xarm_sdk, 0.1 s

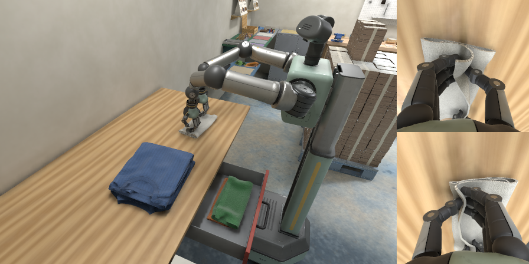R 617 -73 893, -6 -1 -100, -100 1 6, 1, tips 0 -8 142, 23 5 144, 0 11 146, -23 5 145. L 608 120 890, 4 0 -100, 100 -2 4, 7, tips 0 11 142, 23 -15 145, 0 -14 145, -23 -16 145. Base. Camera 128 1176 1635, 31 -77 -55, -92 -39 3
right.set_servo_cartesian([616.9, -73.3, 892.8, 176.6, -0.4, -90.4])
right.set_gripper_position(9)
right.move_thumb(0.0, -8.2, 142.4)
right.move_index(23.0, 4.8, 144.2)
right.move_middle(0.0, 10.8, 146.5)
right.move_ring(-23.0, 5.3, 144.5)
left.set_servo_cartesian([608.2, 119.6, 890.0, 177.9, 0.0, 89.0])
left.set_gripper_position(50)
left.move_thumb(0.0, 10.9, 141.7)
left.move_index(23.0, -14.6, 145.0)
left.move_middle(0.0, -14.3, 145.0)
left.move_ring(-23.0, -15.6, 144.9)
base.move(0.0, 0.0, 0.0)

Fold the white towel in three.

right.set_servo_cartesian([616.7, -73.2, 893.0, 176.6, -0.4, -90.4])
right.set_gripper_position(0)
right.move_thumb(0.0, -1.3, 139.3)
right.move_index(23.0, 4.3, 144.1)
right.move_middle(0.0, 3.3, 143.8)
right.move_ring(-23.0, 4.1, 143.8)
left.set_servo_cartesian([610.3, 119.3, 890.0, 177.9, -0.1, 89.0])
left.set_gripper_position(0)
left.move_thumb(0.0, 5.9, 140.7)
left.move_index(23.0, -11.2, 144.3)
left.move_middle(0.0, -10.9, 144.3)
left.move_ring(-23.0, -12.1, 144.1)
base.move(0.2, 0.0, 0.0)
